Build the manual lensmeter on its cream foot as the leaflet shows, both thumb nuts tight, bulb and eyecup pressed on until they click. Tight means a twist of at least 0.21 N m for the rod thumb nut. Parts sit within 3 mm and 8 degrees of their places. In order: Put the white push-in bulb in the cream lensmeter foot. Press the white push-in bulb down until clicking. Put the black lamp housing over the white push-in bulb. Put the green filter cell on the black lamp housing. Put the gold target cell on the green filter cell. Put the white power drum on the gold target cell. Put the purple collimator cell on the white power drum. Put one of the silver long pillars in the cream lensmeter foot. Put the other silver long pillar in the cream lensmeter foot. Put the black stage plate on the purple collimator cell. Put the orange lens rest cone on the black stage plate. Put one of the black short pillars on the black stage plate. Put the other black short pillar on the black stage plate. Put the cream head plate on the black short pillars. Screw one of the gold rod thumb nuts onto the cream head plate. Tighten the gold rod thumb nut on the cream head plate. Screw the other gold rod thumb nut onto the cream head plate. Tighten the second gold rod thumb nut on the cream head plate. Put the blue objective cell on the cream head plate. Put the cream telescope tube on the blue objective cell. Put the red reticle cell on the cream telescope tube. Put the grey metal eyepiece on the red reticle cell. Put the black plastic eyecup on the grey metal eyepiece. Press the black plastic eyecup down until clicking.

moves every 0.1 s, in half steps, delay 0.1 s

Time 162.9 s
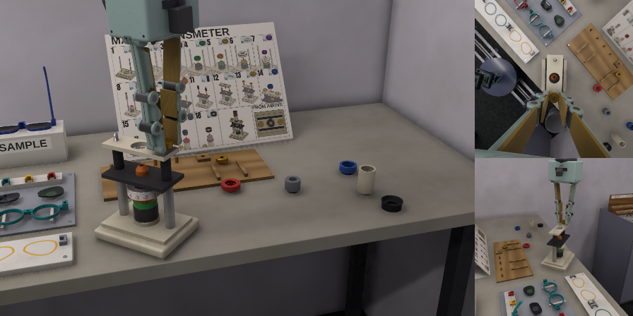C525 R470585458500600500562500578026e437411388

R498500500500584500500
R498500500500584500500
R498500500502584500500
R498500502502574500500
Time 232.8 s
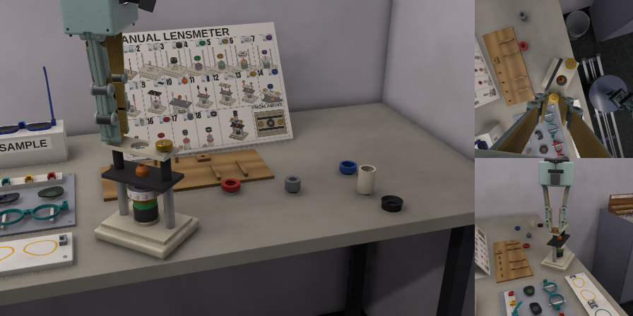C525 R447585469500600500477500403026e425412394

R500500500500584500500
R500500500500582502500
R500500500500582502500
R500500500500584500500
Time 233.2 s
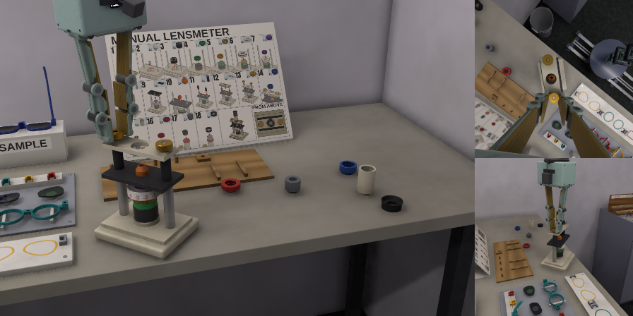C525 R447585469500600500425500434026e425412394

R500500500498584500500
R500500500498582502500
R500500500500582502500
R500500500500582500500
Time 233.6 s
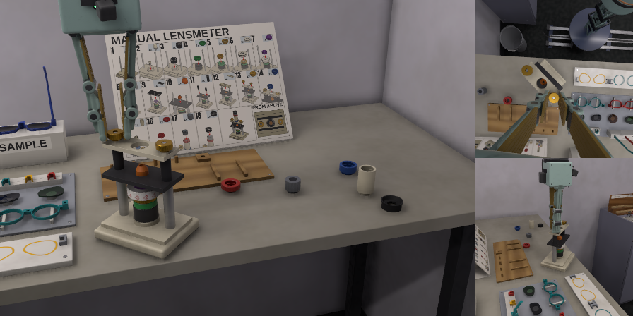C525 R447585469500600500401500488026e425412394

R500500500500584500500
R498500500500584502500
R500500500500582500500
R498500500500582500500
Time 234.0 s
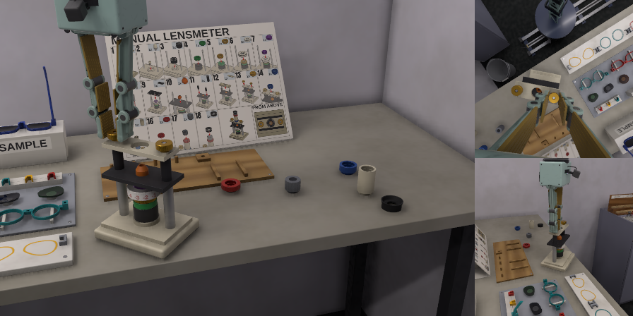C525 R447585469500600500412500548026e425412394

R498500500500582500500
R498500500500584500500
R500500500500584500500
R498500500500584500500
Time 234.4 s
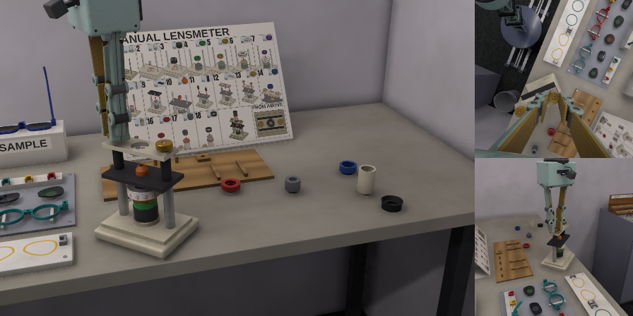C525 R447585469500600500455500589026e425412394

R498500500500582500500
R498500500500582502500
R498500500500582502500
R498500500500584500500
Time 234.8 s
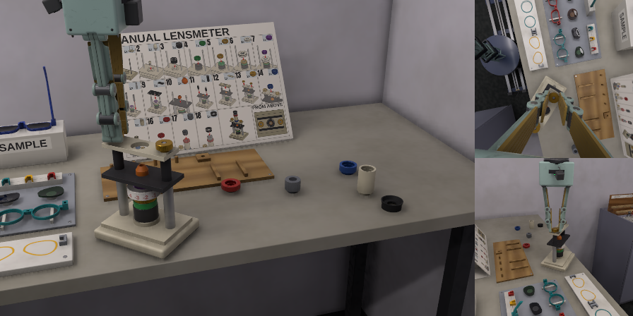C525 R447585469500600500514500599026e425412394

R498500500500584500500
R498500500500582500500
R498500500500582502500
R498500500500582502500
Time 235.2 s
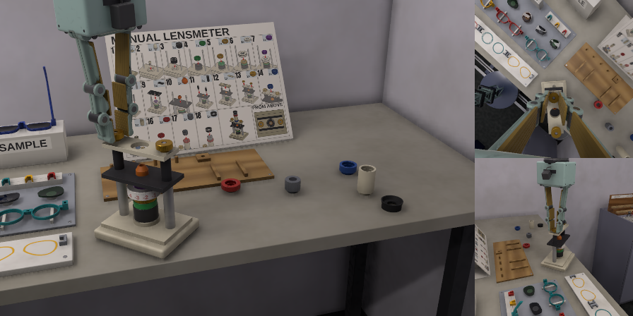C525 R447585469500600500568500573026e425412394

R498498500500584500500
R498498500500582500500
R498500500500568502500
R500500500502548500500
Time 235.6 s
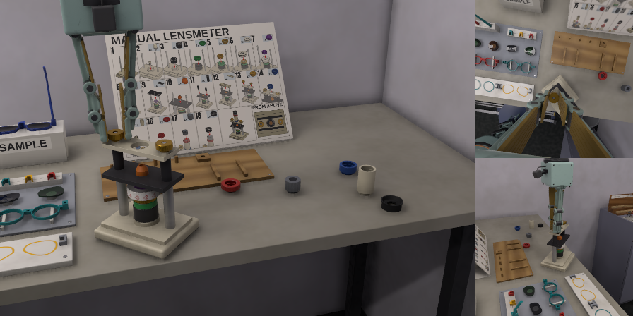C525 R447585469500600500598500521026e425412394

R500500500500526500500
hold
hold
R498500500502500500510
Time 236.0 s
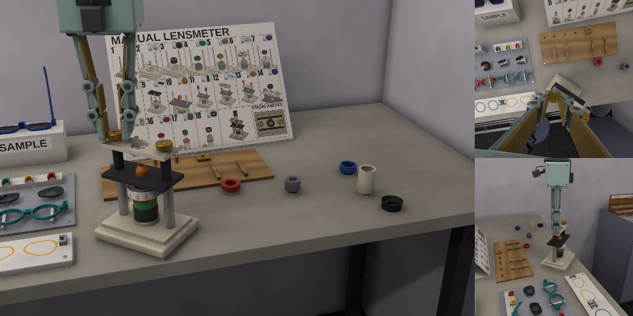C525 R447585469500600500600500498026e425412394

hold
hold
hold
hold
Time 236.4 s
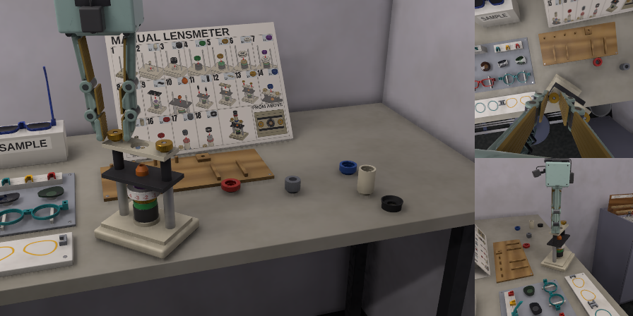C525 R447585469500600500600500498037e425412394

hold
R500500500498484500500
R502500500500464500500
R500500500500442500500
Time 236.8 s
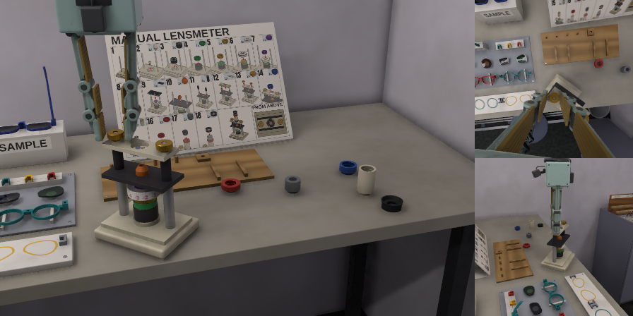C525 R447585469500600500600500506037e425412394

R500500500500426500500
R500500500500418500500
R500500500500418500500
R500498500500418500500
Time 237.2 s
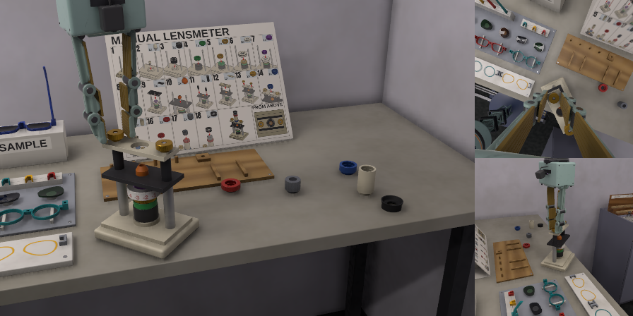C525 R447585469500600500583500556037e425412394

R500500500500418500500
R500500500500418500500
R500500500500418500500
R500500500500416500500
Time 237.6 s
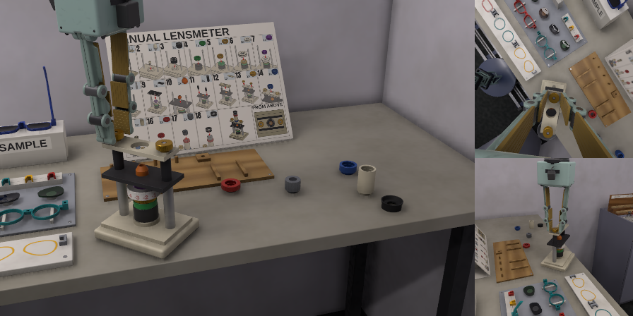C525 R447585469500600500536500593037e425412394

R500500500500418500500
R500500500500418500500
R500500500500418500500
R500500500500418500500
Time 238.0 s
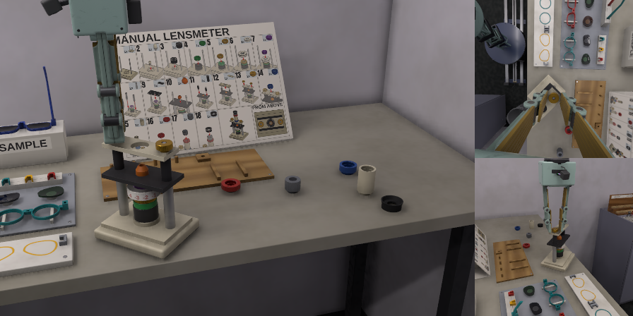C525 R447585469500600500476500597037e425412394

R500500500500418500500
R500500500500416500500
R500500500500416500500
R500500500500418500500
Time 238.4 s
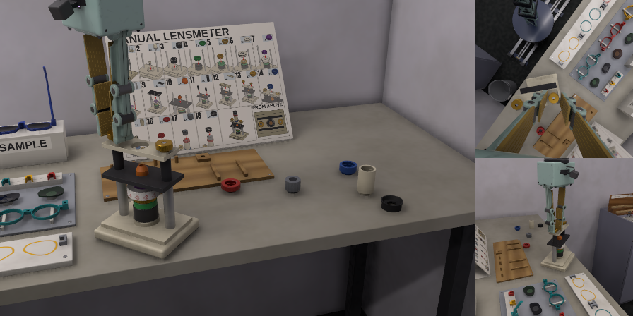C525 R447585469500600500425500566037e425412394

R500500500500418500500
R500500500500418500500
R500500500500418500500
R500500500500418500500
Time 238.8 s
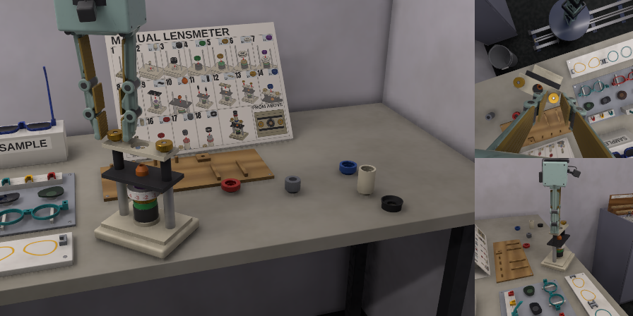C525 R447585469500600500401500511037e425412394

R500500500500418500500
R500500500500418500500
R500500500502418500500
R500500500502418500500
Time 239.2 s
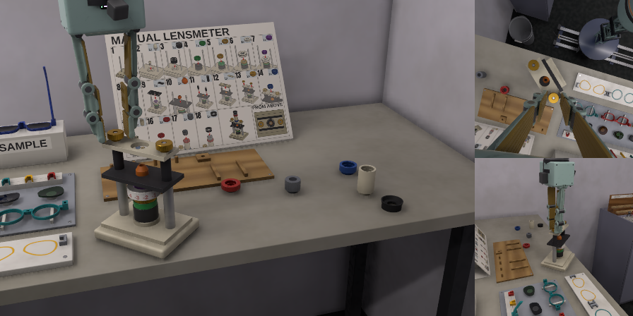C525 R447585469500600500412500453037e425412394

R500500500500416500500
R500500500500416500500
R500500500500418500500
R500500498500418500500
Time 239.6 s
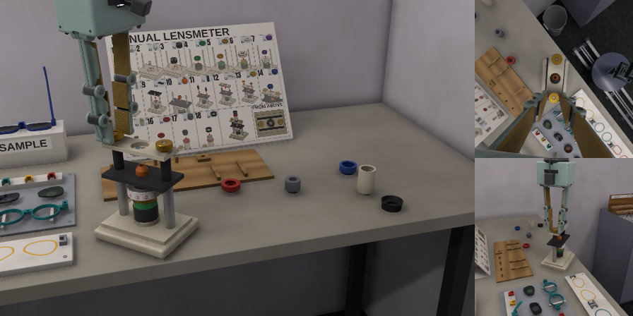C525 R447585469500600500455500411037e425412394

R500500500500418500500
R500500500500418500500
R500500500500418500500
R500500502500418500500
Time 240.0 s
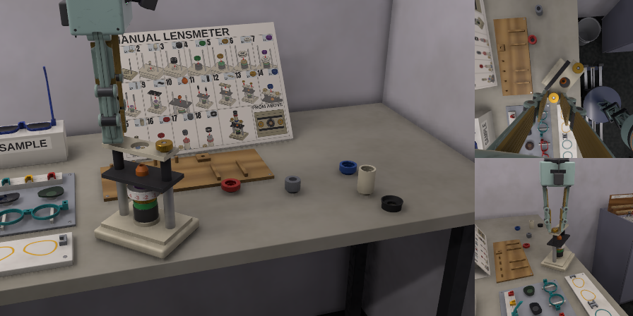C525 R447585469500600500514500401037e425412394

R500500502500418500500
R500500500502418500500
R500500500502432500500
R500500500500452500500
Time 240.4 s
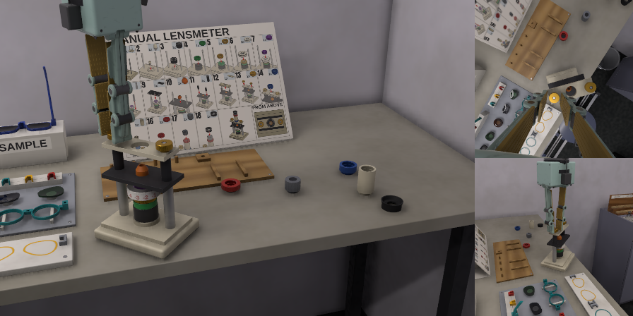C525 R447585469500600500567500426037e425412394

R500500498500474500500
hold
hold
hold
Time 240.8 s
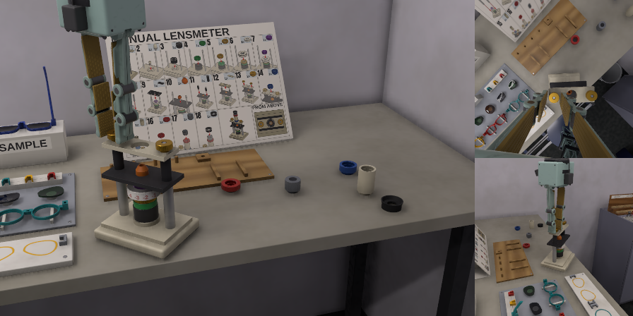C525 R447585469500600500579500438037e425412394

R500500502500500500464
hold
R500500500
hold
hold
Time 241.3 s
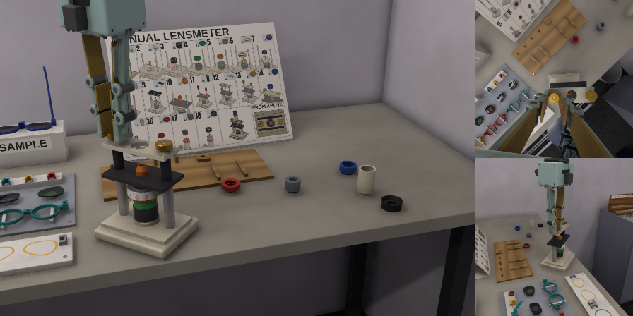C525 R447585469500600500579500438028e425412394

hold
hold
hold
R500502500498516500500
R500504500498536500500
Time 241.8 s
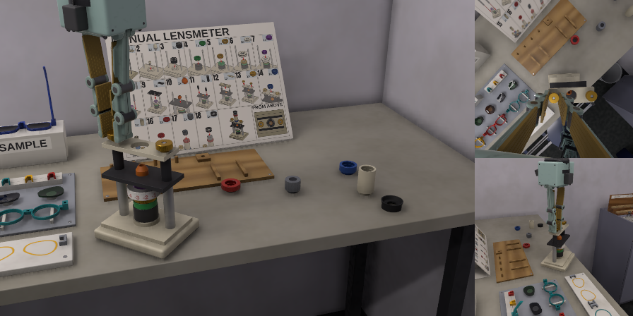C525 R447585469500600500579500438027e425412394

R500506500500558500500
R498506500500574500500
R498506500500582500500
R498506500500584500500
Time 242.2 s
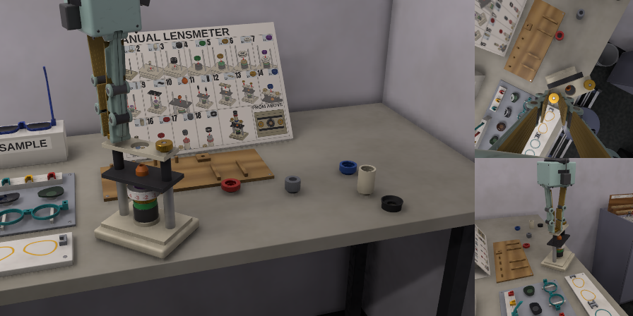C525 R447585469500600500550500413027e425412394

R500504500498584500500
R500504500500584502500
R500504500500584502500
R498504500498584500500
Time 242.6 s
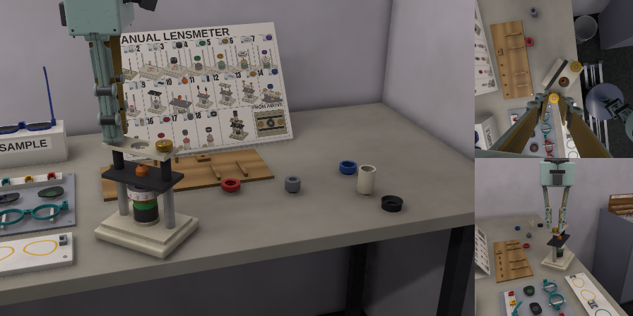C525 R447585469500600500492500400027e425412394

R498504500498584500500
R498504500500584500500
R500504500500582502500
R500504500500582502500
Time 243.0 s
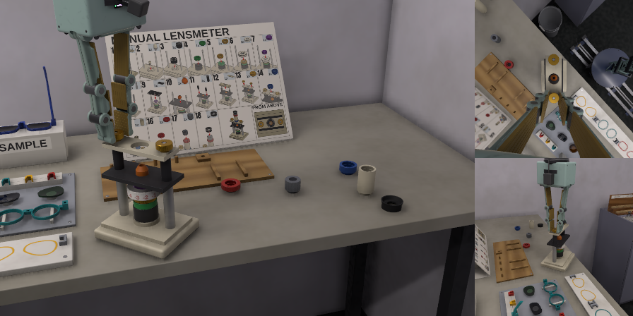C525 R447585469500600500436500423027e425412394

R500504500500584502500
R500504500500584502500
R498504500500584500500
R498504500500584500500
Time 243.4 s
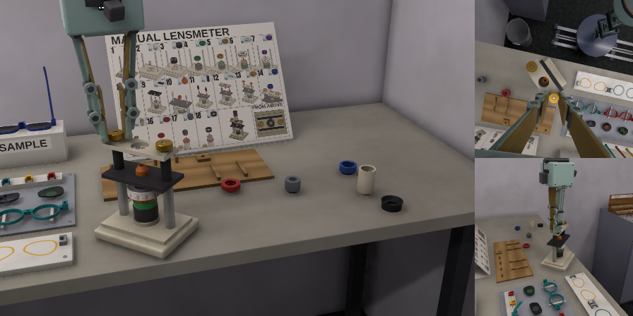C525 R447585469500600500404500473027e425412394

R500504500500584502500
R500504500500584502500
R500504500500584502500
R500504500500584502500
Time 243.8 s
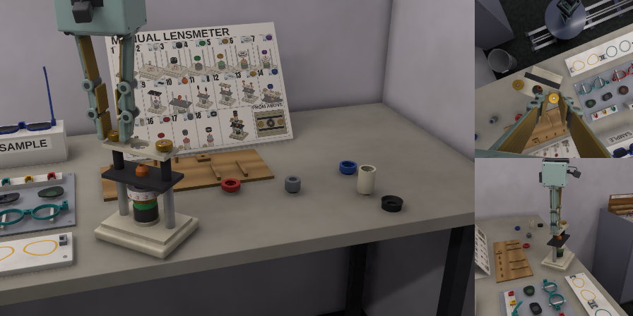C525 R447585469500600500406500533027e425412394

R500504500500584502500
R500504500500584502500
R500504500500584502500
R500504500500582502500
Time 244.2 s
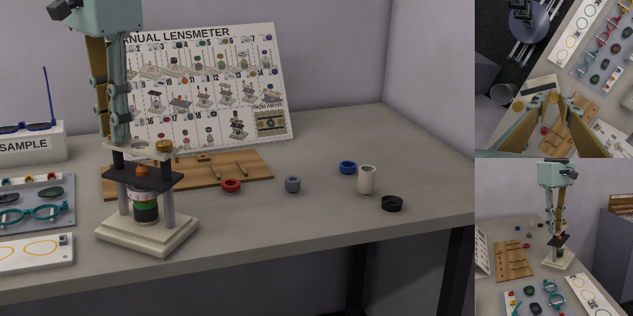C525 R447585469500600500442500581027e425412394

R500504500500584500500
R500504500500584500500
R500504500500584500500
R500504500500586502500
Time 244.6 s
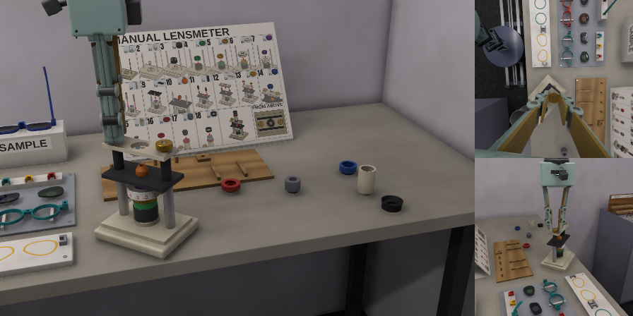C525 R447585469500600500497500600027e425412395

R500504500500586502500
R500502500500586500500
R500502500500586500500
R500502500500588500500
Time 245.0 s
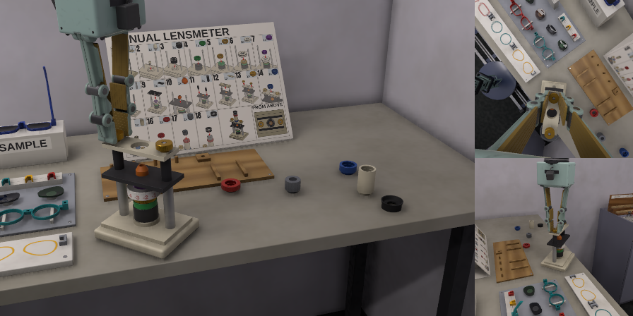C525 R447585469499600500554500584026e425412395

R500502498500586500500
R500502498500584500500
R500502500498582500500
R500502500498572502500
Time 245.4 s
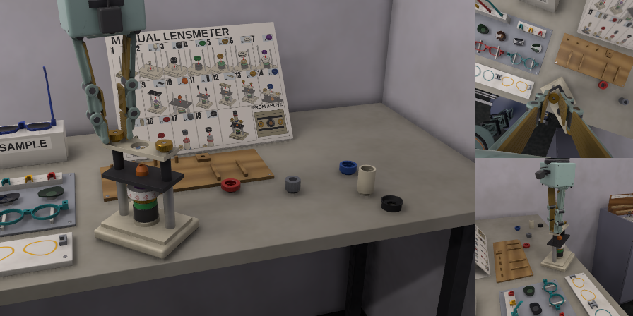C525 R447586469500600501592500538027e425412394

R500502500498554500500
R500502500500530500500
hold
hold
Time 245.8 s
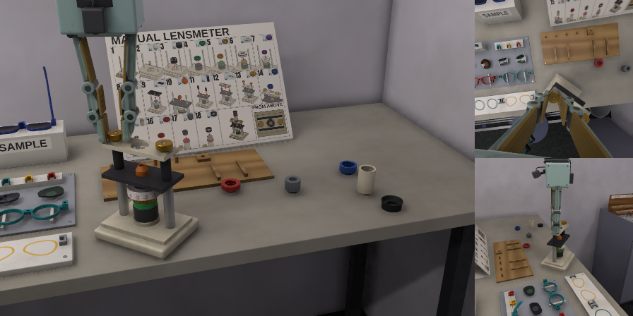C525 R447586469500600500600500500026e425412395

R498502500500500500529
hold
hold
hold
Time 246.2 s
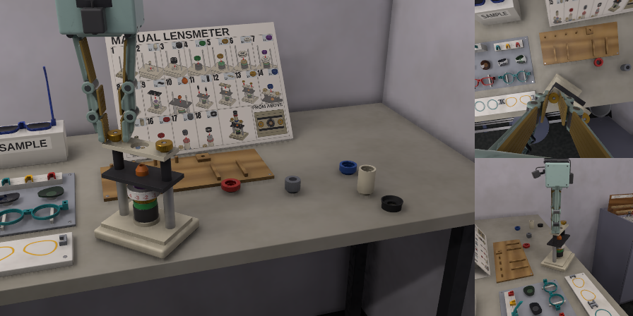C525 R447586469500600500600500499030e425412395

hold
hold
hold
hold
R506474504
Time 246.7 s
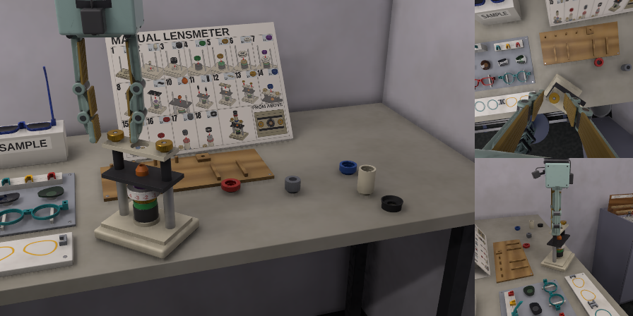C525 R447586469500600500600500499055e425412395

R517452509
R548456522
R579484538
R598510549
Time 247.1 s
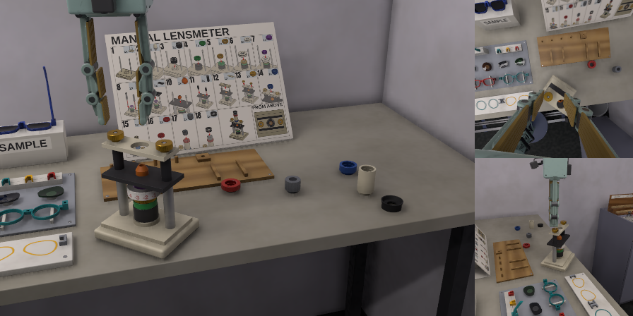C525 R453578472500600500600500499055e426411392

R600520546
R598530547
R598538547
R598540545
